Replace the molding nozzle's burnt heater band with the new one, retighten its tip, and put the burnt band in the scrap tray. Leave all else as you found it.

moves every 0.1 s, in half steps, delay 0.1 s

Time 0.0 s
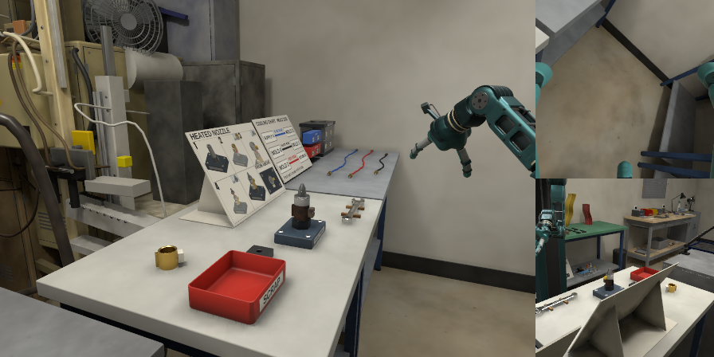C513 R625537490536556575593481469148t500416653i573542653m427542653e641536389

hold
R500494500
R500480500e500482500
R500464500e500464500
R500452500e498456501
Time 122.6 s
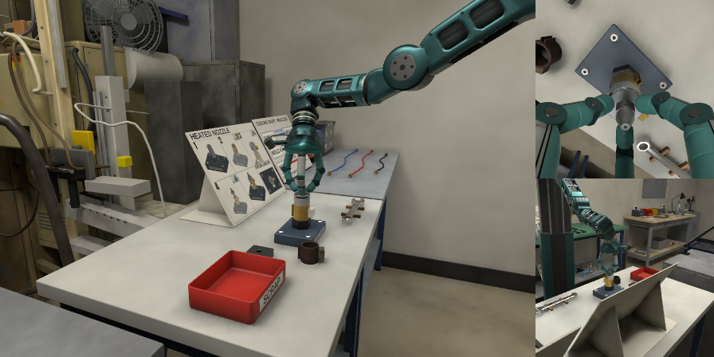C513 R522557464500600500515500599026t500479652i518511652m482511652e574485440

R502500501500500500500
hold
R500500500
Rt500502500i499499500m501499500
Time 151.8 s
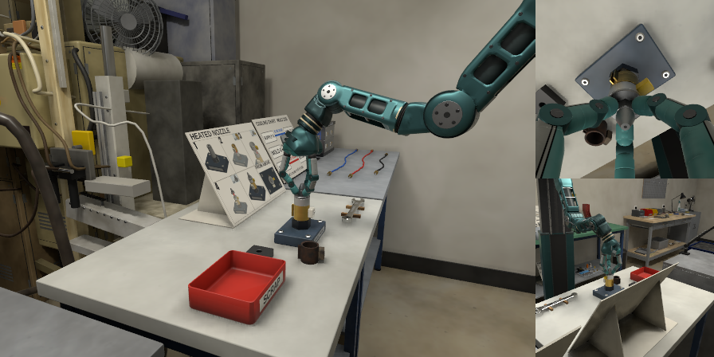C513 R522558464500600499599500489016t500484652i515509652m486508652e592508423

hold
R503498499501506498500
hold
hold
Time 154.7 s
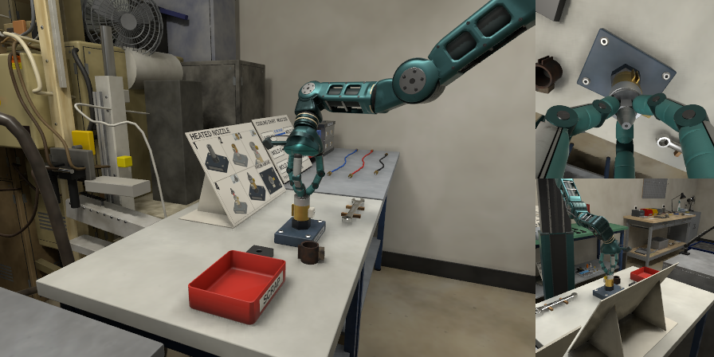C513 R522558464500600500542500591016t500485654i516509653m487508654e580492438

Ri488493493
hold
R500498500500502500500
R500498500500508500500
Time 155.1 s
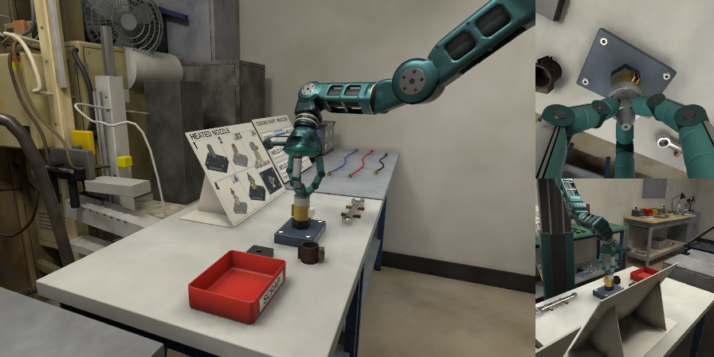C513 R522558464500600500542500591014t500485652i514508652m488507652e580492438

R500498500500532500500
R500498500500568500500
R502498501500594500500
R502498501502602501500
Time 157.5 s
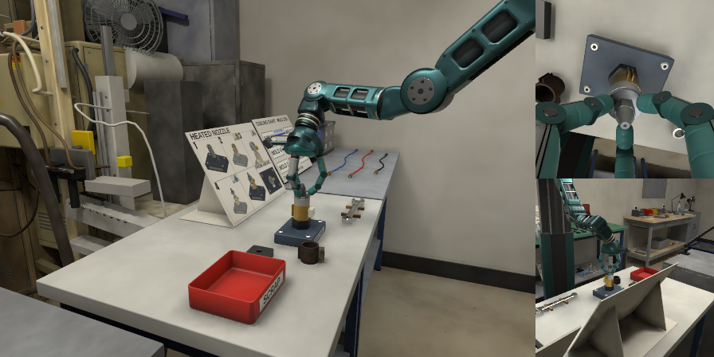C513 R522558464500600501554499584027t500478652i519511652m482511652e582495436

R498498499498440499500
R501498498500474500500
R503500499500494500500
hold
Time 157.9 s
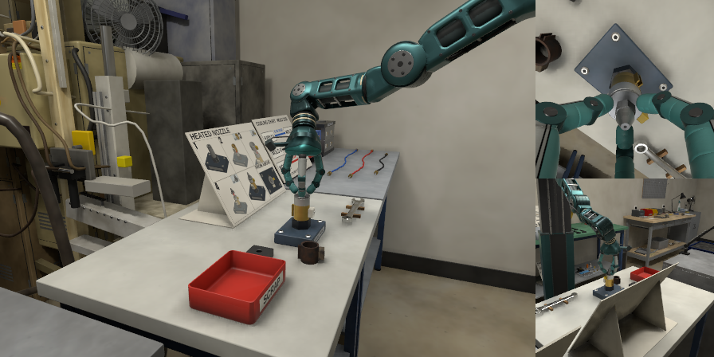C513 R522558464500600500513500599027t500478652i519511652m481511652e574484441

hold
Rm501500500
Rt500504500i496498500m504498500
hold
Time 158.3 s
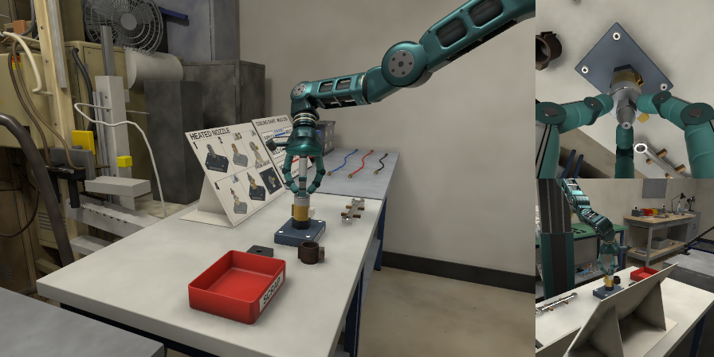C513 R522558464500600500513500599027t500478652i519511652m482511652e574484441

Rt500504500i496498500m504498500
Rt500504500i496497500m504498500
Rt500504500i500500499m504498500
Rt500501500i498499499m501499499
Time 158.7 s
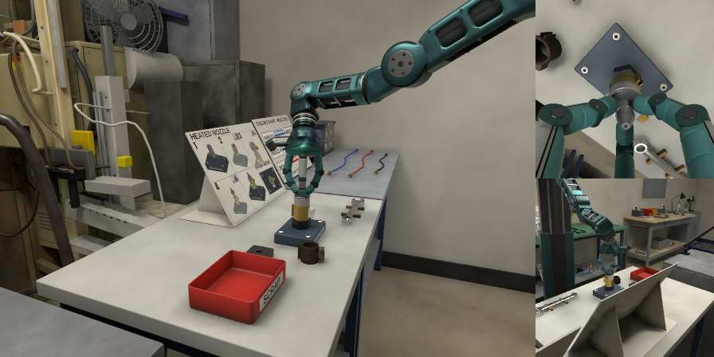C513 R522558464500600500513500599018t500483652i516509653m485508653e574484441

Rt500504498i492495496m507496496
Rt500508496i487492494m511494494
R500500500500504500500t500508496m512493494
R500500500500512500500t500508496i487493494
R500500500500538500500i488493494m511494494
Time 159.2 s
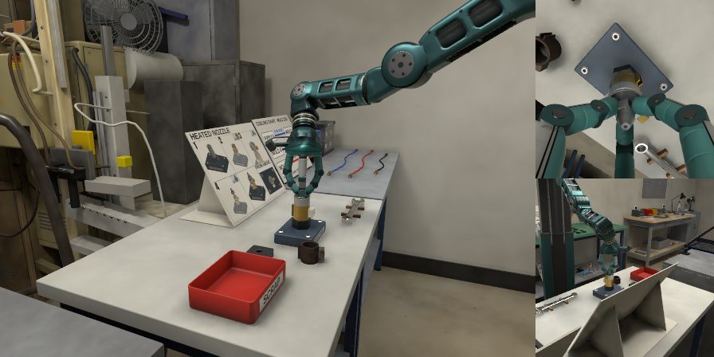C513 R522558464500600500515500599015t500484652i515509652m487508652e574484441

R500500500500572500500
R500500500500592500500m511494494
R500500500500598500500t500509496i487492493m513493493
R500500500500598500500t500510495
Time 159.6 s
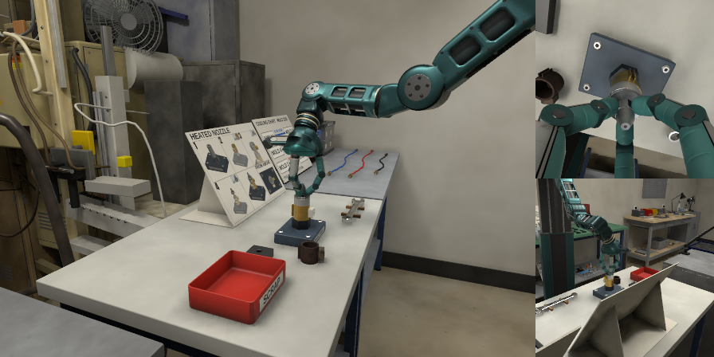C513 R522558464501600500563500577015t500484652i515508652m487508652e582495436

R500500500502598501500t500508496i488493494m511494494
R503500499502598501500m511494494
R503500499500598500500t500509496m512493494
R501500498500598500500t500511495i486492493m513492493
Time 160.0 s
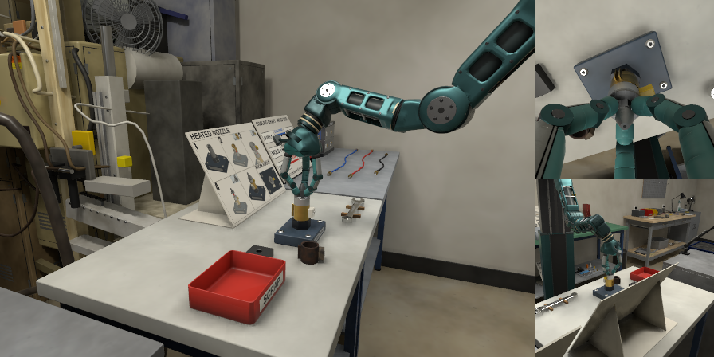C513 R522558464500600500599500516015t500484652i514508652m487507652e590506427

R503500499500596500500t500512494i485491491m515492491
R500500500502570501500
hold
R502498501500506500500t500510496i489493494m511493494
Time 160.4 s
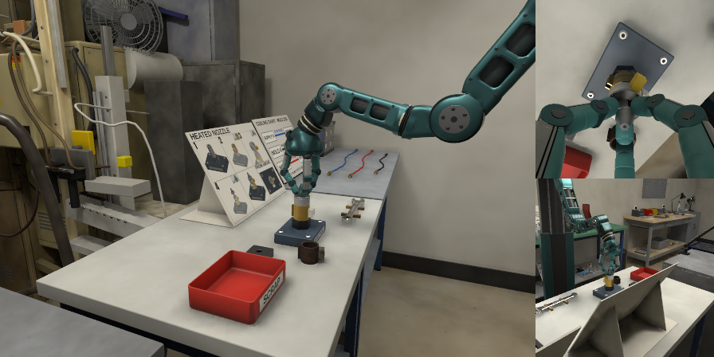C513 R522558464499600500591500459014t500484652i514508652m487507652e593510421

Rt500509496i490494495m510494495
Ri490494494m510494494
R503500499501496498500t500504498i495497498m505497498
R503500499501490498500t500500499i500500499m500500499
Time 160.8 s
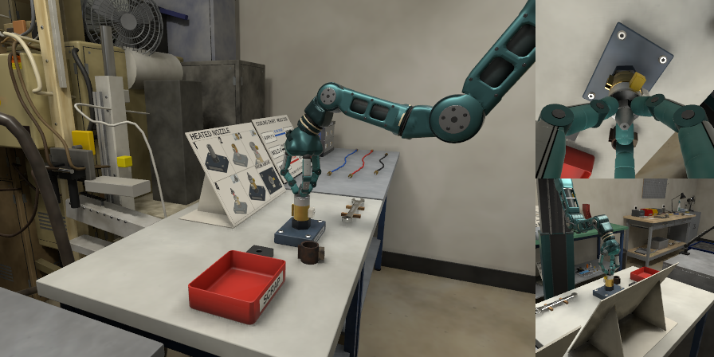C513 R522558464500600500591500459015t500484652i514508652m487508652e593510420

R503500499500458500500t500499500i501500500m499500500
R502500501498418499500t500499500i501501500m499501500
R500500500498396499500t500498500i502501500m498501500
R500500500500390500500t500498499i503502500m497502500
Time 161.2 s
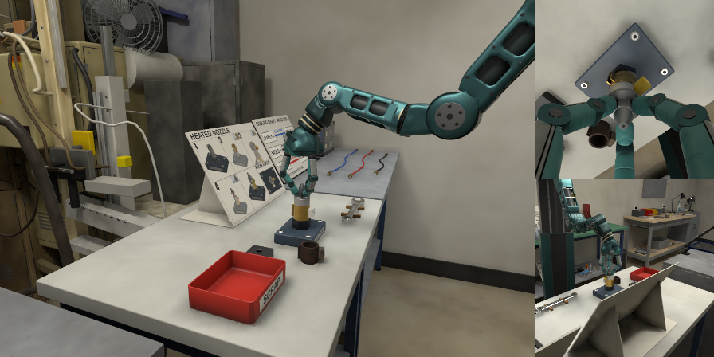C513 R522558464501600500600499499019t500481653i515509652m486508652e592509423

R500500500499388502500t500498499
R499498502497390501500
R497496501497420501500m498501500
R498498499499464502500
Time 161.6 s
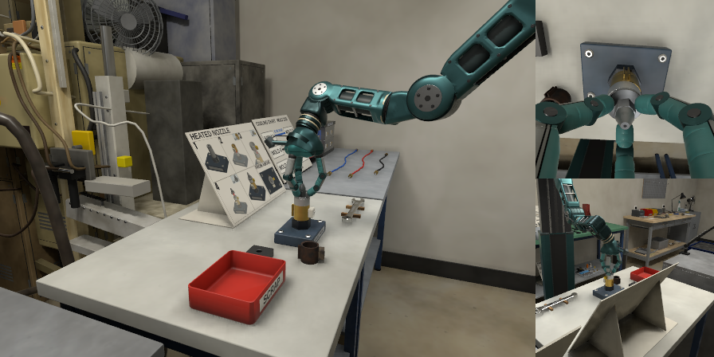C513 R522558464500600500571500571024t500479652i518510652m483510652e586500432

Ri501500500
Rt500500501m499501500
Rt500499501i500500501m500500501
Rt500504500i496498500m503498500
